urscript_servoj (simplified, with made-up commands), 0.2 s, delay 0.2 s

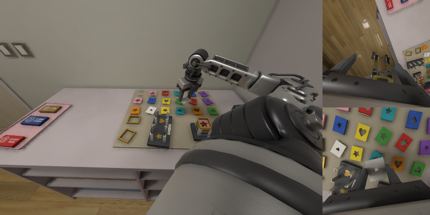R joints 120 110 -111 117 -102 91 -148, 303 -507 988, 18 -10 -98, -41 -91 1, 50. L joints 143 14 -131 41 -39 115 -161, 481 206 1340, 0 0 -100, 0 -100 0, 110. Torso joints 433. Base. Head -50 40. Camera 95 -65 1316, 49 -59 -64, -77 -64 0
right: servoj([2.0892, 1.9153, -1.9343, 2.0398, -1.7858, 1.5915, -2.5878])
right: rq_move(140)
left: servoj([2.4979, 0.2388, -2.2922, 0.7127, -0.6877, 2.0060, -2.8059])
left: rq_move(0)
set_torso([0.433])
set_base([0.000, 0.000, 0.0000])
set_head([-0.8715, 0.6998])

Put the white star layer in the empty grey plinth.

right: servoj([2.0943, 1.8680, -1.9941, 2.3082, -1.7180, 1.5449, -2.7269])
right: rq_move(146)
left: servoj([2.4986, 0.2404, -2.2922, 0.7154, -0.6876, 2.0043, -2.8050])
set_base([0.000, 0.000, 0.0001])
